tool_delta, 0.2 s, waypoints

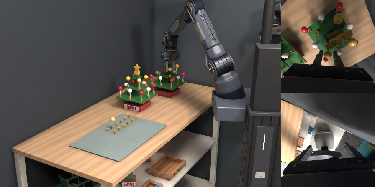R 770 602 2404, 0 100 0, 100 0 -8, 110. L 183 776 2500, -2 100 9, 95 -1 32, 34. Base. Camera 962, 0 35 94, 100 0 0

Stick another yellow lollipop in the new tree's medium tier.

R500500500500500500500 L500500500500500500503 B500500500
